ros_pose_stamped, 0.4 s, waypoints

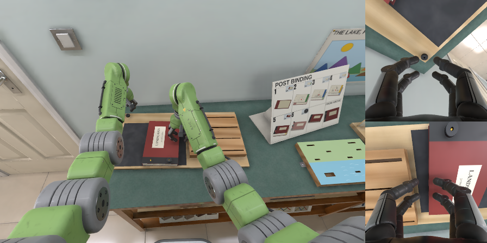R 563 -4 66, -1 4 -100, 4 100 4, 28, tips 18 -22 147, 18 22 147, -18 22 147, -18 -22 146. L 720 271 86, 19 15 -97, -62 78 1, 28, tips 18 22 146, 18 -22 147, -18 -22 147, -18 22 147. Base. Camera 113 -1 728, 63 -2 -78, -2 -100 0
right_pose: {position: {x: 0.5630, y: -0.0038, z: 0.0660}, orientation: {x: -0.019, y: -1.000, z: -0.018, w: 0.006}}
right_gripper: {position: 0.0280}
right_thumb: {thumb_x: 0.0182, thumb_y: -0.0222, thumb_z: 0.1467}
right_index: {index_x: 0.0184, index_y: 0.0218, index_z: 0.1466}
right_middle: {middle_x: -0.0184, middle_y: 0.0216, middle_z: 0.1468}
right_ring: {ring_x: -0.0184, ring_y: -0.0220, ring_z: 0.1464}
left_pose: {position: {x: 0.7205, y: 0.2710, z: 0.0857}, orientation: {x: -0.327, y: 0.937, z: 0.043, w: 0.114}}
left_gripper: {position: 0.0280}
left_thumb: {thumb_x: 0.0183, thumb_y: 0.0217, thumb_z: 0.1464}
left_index: {index_x: 0.0184, index_y: -0.0223, index_z: 0.1468}
left_middle: {middle_x: -0.0184, middle_y: -0.0224, middle_z: 0.1469}
left_ring: {ring_x: -0.0184, ring_y: 0.0215, ring_z: 0.1467}
base: {forward: 0.0000, left: 0.0000, turn_left: 0.000}

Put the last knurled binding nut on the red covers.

right_pose: {position: {x: 0.5634, y: -0.0050, z: 0.0641}, orientation: {x: -0.012, y: -1.000, z: -0.020, w: 0.001}}
right_gripper: {position: 0.0278}
right_thumb: {thumb_x: 0.0179, thumb_y: -0.0214, thumb_z: 0.1463}
right_index: {index_x: 0.0184, index_y: 0.0215, index_z: 0.1472}
right_middle: {middle_x: -0.0184, middle_y: 0.0220, middle_z: 0.1468}
right_ring: {ring_x: -0.0184, ring_y: -0.0213, ring_z: 0.1465}
left_pose: {position: {x: 0.7409, y: 0.2848, z: 0.0797}, orientation: {x: -0.371, y: 0.917, z: 0.057, w: 0.138}}
left_gripper: {position: 0.0278}
left_index: {index_x: 0.0184, index_y: -0.0221, index_z: 0.1469}
left_middle: {middle_x: -0.0184, middle_y: -0.0228, middle_z: 0.1464}
left_ring: {ring_x: -0.0184, ring_y: 0.0218, ring_z: 0.1468}
